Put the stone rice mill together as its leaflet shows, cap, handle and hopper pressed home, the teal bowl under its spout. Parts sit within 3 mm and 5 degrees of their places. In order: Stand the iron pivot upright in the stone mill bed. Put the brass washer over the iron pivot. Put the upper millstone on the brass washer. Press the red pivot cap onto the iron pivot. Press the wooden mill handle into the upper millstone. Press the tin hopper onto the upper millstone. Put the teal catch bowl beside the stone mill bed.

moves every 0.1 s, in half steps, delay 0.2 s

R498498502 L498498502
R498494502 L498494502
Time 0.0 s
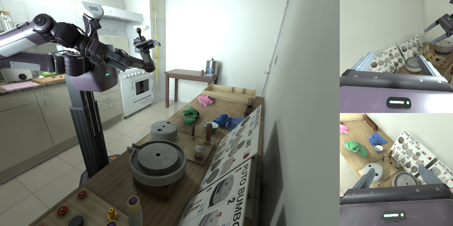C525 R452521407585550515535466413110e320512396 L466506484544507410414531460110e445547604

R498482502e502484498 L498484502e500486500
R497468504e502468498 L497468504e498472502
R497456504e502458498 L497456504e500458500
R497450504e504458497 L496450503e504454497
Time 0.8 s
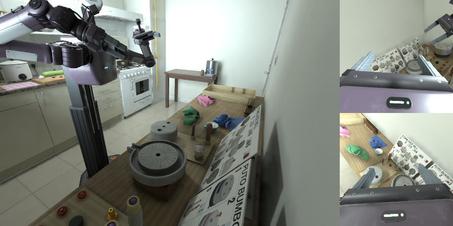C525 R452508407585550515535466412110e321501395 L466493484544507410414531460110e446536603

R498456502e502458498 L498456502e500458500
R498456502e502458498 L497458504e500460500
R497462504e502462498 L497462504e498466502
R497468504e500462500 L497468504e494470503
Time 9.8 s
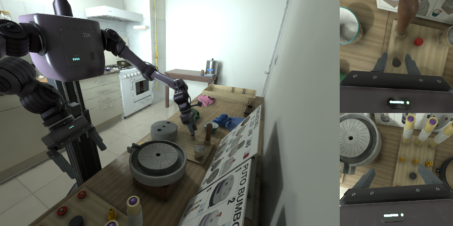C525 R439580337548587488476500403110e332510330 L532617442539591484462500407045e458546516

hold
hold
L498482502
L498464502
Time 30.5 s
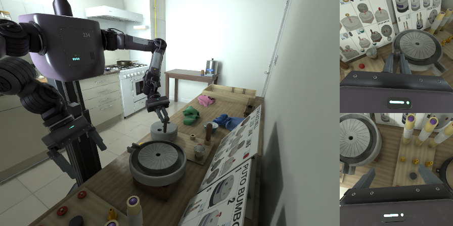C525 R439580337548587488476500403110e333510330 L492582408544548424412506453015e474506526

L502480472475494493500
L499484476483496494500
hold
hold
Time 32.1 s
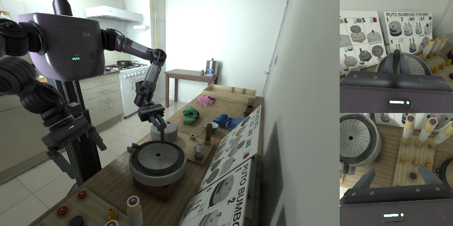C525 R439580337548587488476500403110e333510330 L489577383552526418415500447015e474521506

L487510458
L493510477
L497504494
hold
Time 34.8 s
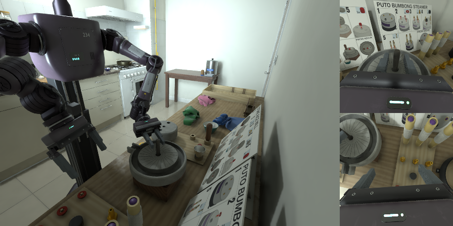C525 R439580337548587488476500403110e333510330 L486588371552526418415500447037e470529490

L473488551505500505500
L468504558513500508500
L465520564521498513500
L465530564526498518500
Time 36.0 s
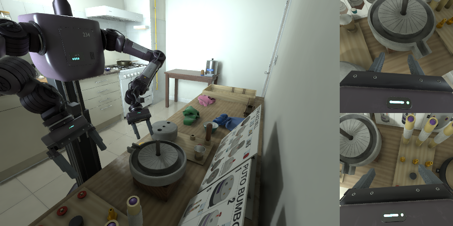C525 R439580337548587488476500403110e333510330 L467603406538573443417499444058e472523514

L472546561530498520500
L472550557528498518500
L478546544521500513500
L484536528511500508500
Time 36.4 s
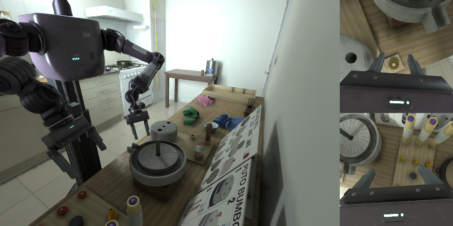C525 R439580337548587488476500403110e333510330 L460613419526588461418499443058e471527516

L492520515
L497506508
hold
hold
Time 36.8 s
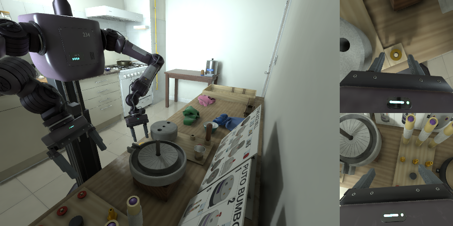C525 R439580337548587488476500403110e333510330 L458620424522592468418500443058e470529515

L503516496
L505532491
L505532493500502500500
L507522495
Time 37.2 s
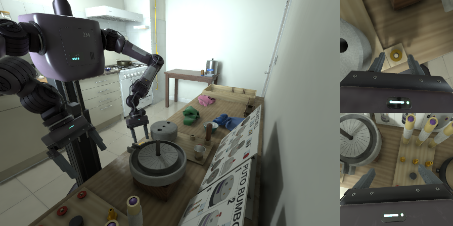C525 R439580337548587488476500403110e333510330 L458621424522592468418500443058e469530514

L503512496
hold
hold
hold
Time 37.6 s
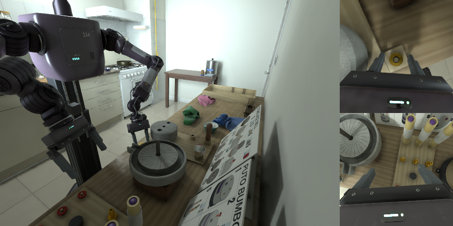C525 R439580337548587488476500403110e333510330 L459627422522592468417500444058e469532512

L500498502500500498460
L500498502500500498460
L500498502500500500460
hold
hold
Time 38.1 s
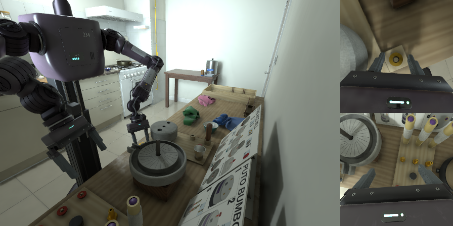C525 R439580337548587488476500403110e333510330 L459627422522592468417501444058e469532512

L499500504500500500460
L500500502500500500463
hold
L498488502
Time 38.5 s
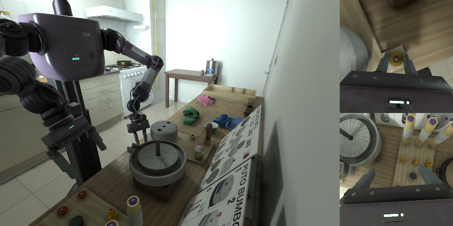C525 R439580337548587488476500403110e333510330 L459627422522592468417500444035e469532512

L498470502
L505452495
L512440483
L519434464
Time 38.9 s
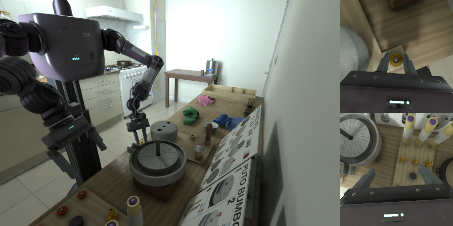C525 R439580337548587488476500403110e333510330 L459624422522592468417500444034e469531512

L527432445
L535434436500498500500e516474438
L537434432e513472433
L535434432
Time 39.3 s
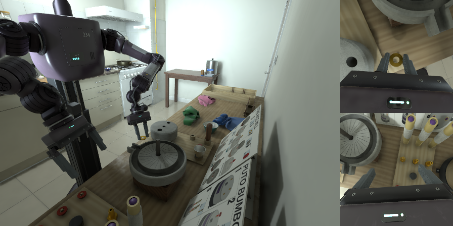C525 R439580337548587488476500403110e333510330 L463610414522592468417500444034e472527507

L535434436
L537432436500498500500
L537432436
L536436438
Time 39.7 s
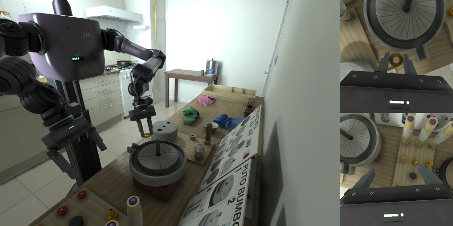C525 R439580337548587488476500403110e333510330 L472596398522592468418500443034e474521493

L539440437
L534452442
L524472457
L513486476
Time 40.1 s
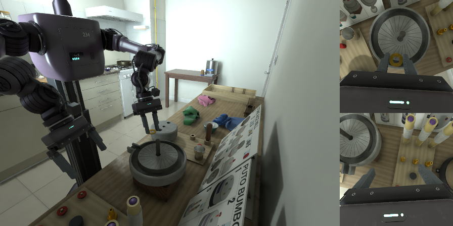C525 R439580337548587488476500403110e333510330 L480582383522592469418500442034e473513479

L505494493
hold
hold
hold
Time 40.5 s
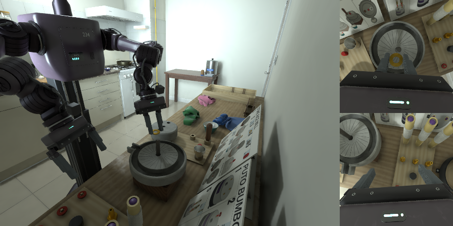C525 R439580336548587488476500403110e333510330 L484578376523592469418500442034e472511472

L506500487
L512502471
L512510471
L509516481498500500500
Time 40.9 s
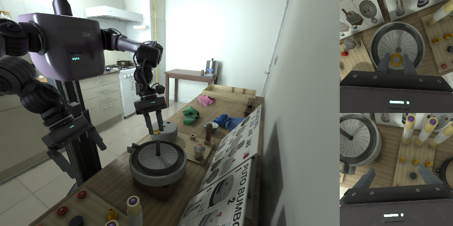C525 R439580337548587488476500403110e333510330 L485578375523592468418500442034e471510471

L503516492
L500516502
L499522506
L499530504
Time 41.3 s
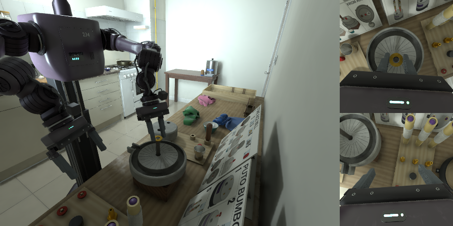C525 R439580336548587489476500403110e333510330 L487581370522592468418500442034e469511466

L500540502
L497546504
L497548504
L499544504
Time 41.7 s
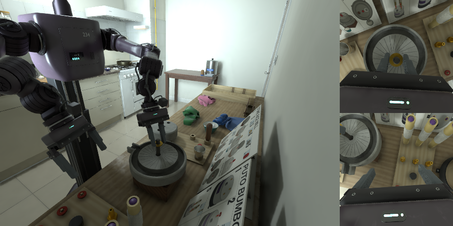C525 R439580337548587488476500403110e333510330 L487589370522592468418500442034e468514466

L497534504
L497522504
L499510504
hold
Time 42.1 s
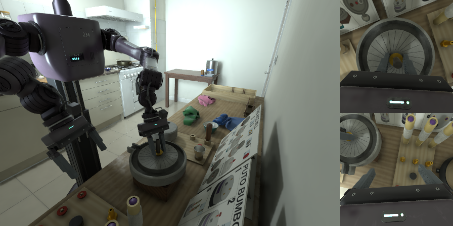C525 R439580337548587488476500403110e333510330 L487598370522592468418500442034e466518466

hold
L499500504500500500522
hold
hold
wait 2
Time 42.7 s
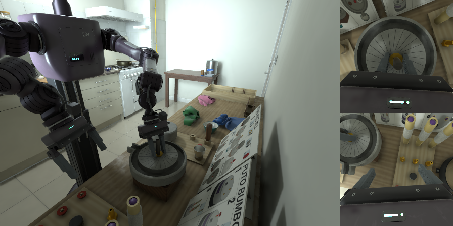C525 R439580337548587488476500403110e333510330 L487600370523592468418500442034e466519466

L496500499500500502500
L494500499
hold
hold
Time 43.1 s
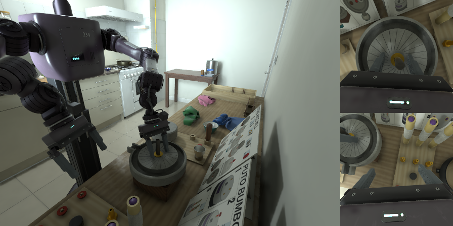C525 R440580337548587488477500403110e333510330 L487600371522592468418500442056e466519466

hold
hold
R511504526500496500500 L487490521498500500540
R521510551500492500500 L478482544498502500540
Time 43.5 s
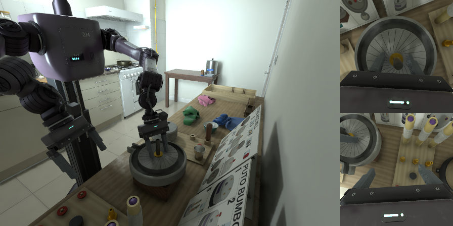C525 R439580337548587488476500403110e333510330 L487600370522592468418500442056e466519465

R530514575500482500500 L491482571498512500540
R535514587498470500500 L504486591498522500540
R534512591498464500500 L513490599496530501534
R533512589500462500500 L518494595496536501500
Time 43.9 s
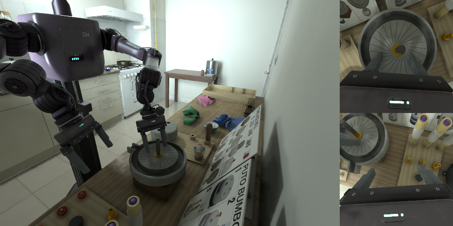C525 R443583346549587493484501401110e338514330 L484597378522592467416500445075e471519476

R531512585500462500500 L516500593496538499500
R531508583500464500500 L514502593496538499500
R531508585500464500500 L513506597496538501500
R531510589500464500500 L511506596496538501500
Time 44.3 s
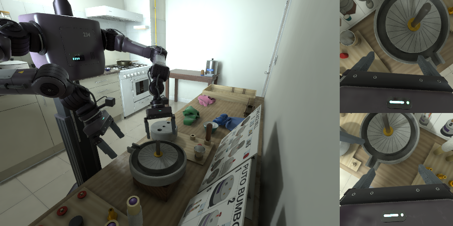C525 R451586366549587506513500401110e348522331 L488596400512591460405499468109e476517501

R531510589500462498500 L510508596496538501500
R529510585500462498500 L508508596496536499500
R529514583502464500500 L508510596494536499500
R529518583502464500500 L508512596496538499500
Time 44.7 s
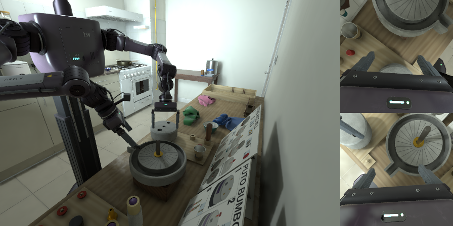C525 R459588385546587520540500408110e361528335 L491598421499589455400498497109e474513521

R532522581500464500500 L510514594496538499500
R530526579500464500500 L510516594496536501500
R530532575500462500500 L512522594496534501500
R529538572500464498500 L513524588496532499500
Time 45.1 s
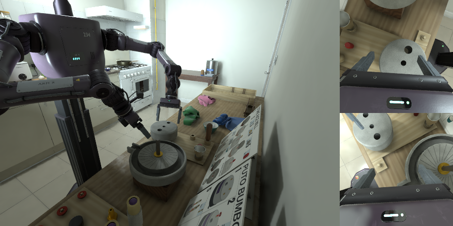C525 R466592403538587532564500423110e376532341 L493601442487588454403499526109e469510535

R529542570500466498500 L511524568498520500500
R528544566500470500500 L506520545500510500500
R521536551500480500500 L499512522
R514524534 L497502506
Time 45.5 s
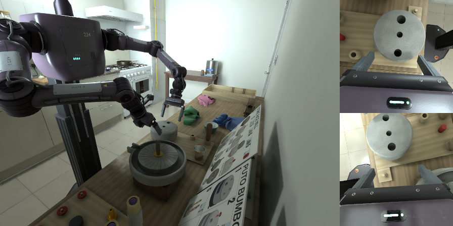C525 R474601420528587542583500444110e391534352 L496606461476586455411500546109e466509540

R504510517500498498500
hold
hold
hold
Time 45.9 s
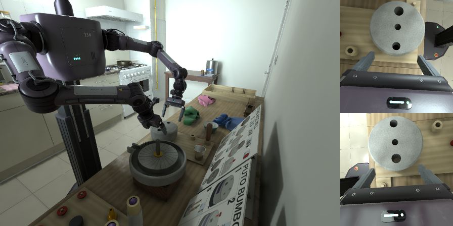C525 R478607428523587544588500453110e398535359 L497608464475586456412499548109e466509540

hold
hold
hold
R496498497 L494498497
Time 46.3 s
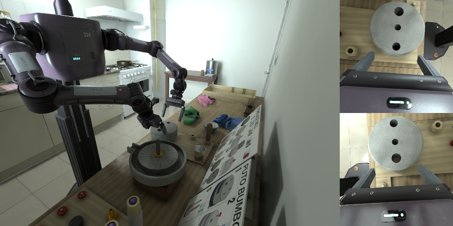C525 R477607428524587544588500453110e398535359 L497608464475586456412499548109e466509540

hold
hold
hold
R498518500 L498516498
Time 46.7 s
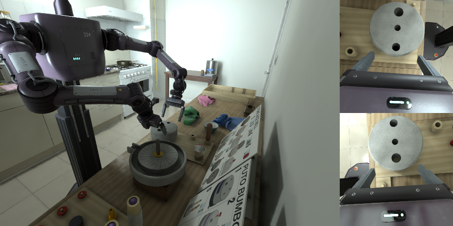C525 R477607428524587544588500453110e398535359 L496608463475586456412499548109e466509540

R500536500 L499534494500500498500
R503542506 L496540487
R504538513500502500500 L492534483
R506522517 L486520480
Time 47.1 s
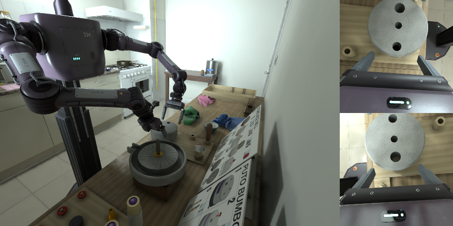C525 R478611428524587544588500453110e398537361 L497612463476586456412500548109e467511538

R509504521 L483506478
R509498521 L483498476
R514498530 L482498467
R514498532 L482498465496500501500
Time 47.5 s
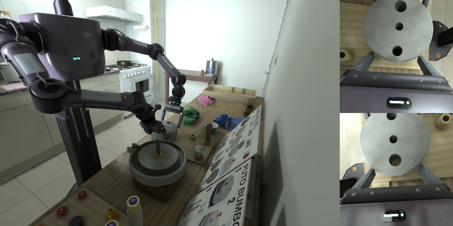C525 R479617431523587543588500452110e400538365 L495617460477587457412500548110e468513535

hold
hold
R514486532 L480488465
R514476532 L480476465
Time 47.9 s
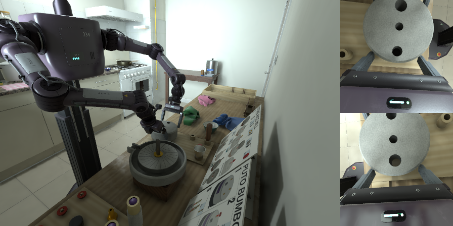C525 R479617431522588541588501452110e401537366 L495617460478588459412500547110e468513535

R514462532 L480464465
R514448532 L480450465
R510436530 L479444463e504482499
R509432521 L478440455
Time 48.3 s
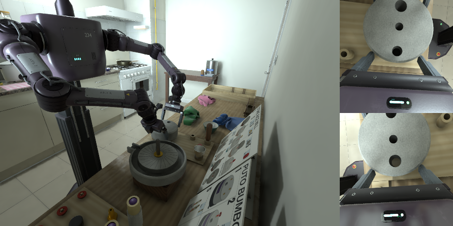C525 R480616430520589540588501453110e402537366 L496614460478589460412499547110e468512536

R512428502 L478436435
R515424482 L481434415
R514422468 L483432401
R515424464 L481432397
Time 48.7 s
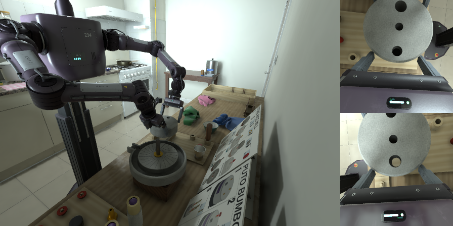C525 R479608427520590539588501453110e401533362 L495606457478589460412499547110e468508537

R513422463 L481430397
R512420467 L481428401
R514418470 L481426403
R514418470 L483424403
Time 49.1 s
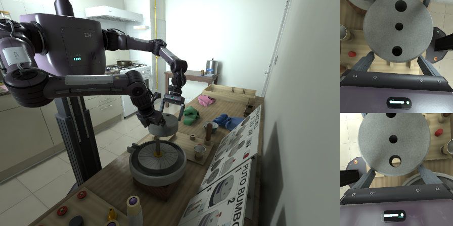C525 R479595410520590540588501452110e398527353 L495594440478589461412499547110e472506529

R514418468 L483424401
R513420465 L481424399
R513426461e493452477 L479428396
R511434459e493436475 L478432392
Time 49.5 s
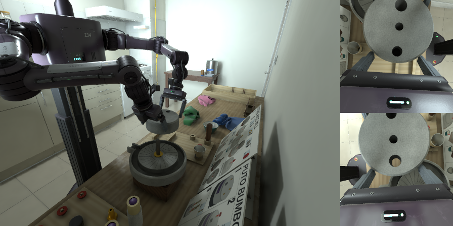C525 R479582396520590540588501452110e395520347 L495582426477589461412498547110e476503520

R510442455e491442479 L476442388
R511450451e494464487 L477452386
R509460449e497474492 L475462384
R509470451e501474494 L475468384
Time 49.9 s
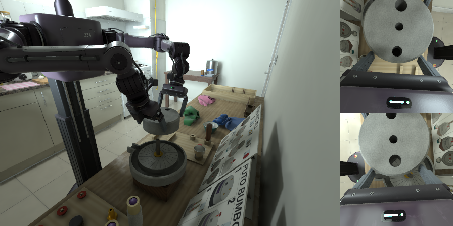C525 R479573380521589540588501452110e391508340 L495573409477589461412498547110e478499506

R509476459e500478500 L476474394
R512478473e510482503 L476476406
R511478491e511484506 L477476426
R513478510 L477474445486500502500
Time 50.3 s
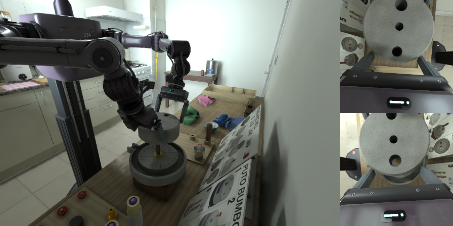C525 R478572362521589540588501452110e388501337 L494572391477589461412498548110e478498488

R513478526 L479474461
R514478534
hold
hold
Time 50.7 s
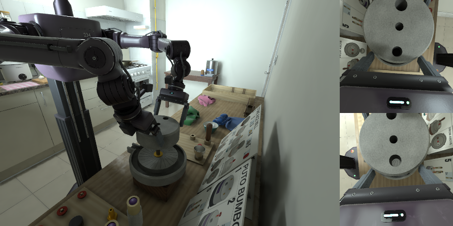C525 R478572357521589540587501451110e388499337 L494572386477589461412498548110e476498481

R511486536 L477482473488500502500
R511492538511498491500 L475490473
R511496538 L475494475488498502500
R513496538 L477494475
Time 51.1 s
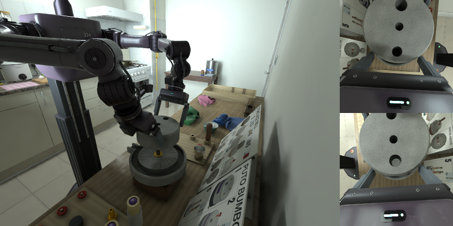C525 R478573357522589540587501451110e388499337 L494573386478590462412499548110e476498481

R513498538 L477494473
R513500538 L479498473
R513508536 L480506471
R513516536 L480516471
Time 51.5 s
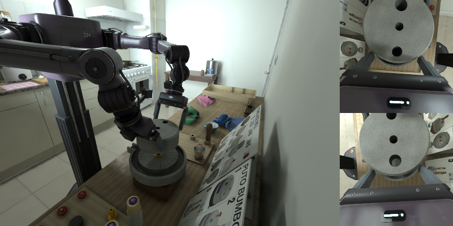C525 R478577357522589541588501452110e388501337 L493577386478590462412499547110e476500481

R513522536 L478520471488500502500
R513522536 L479520473
R513518538 L479516473
R513514538 L479512473
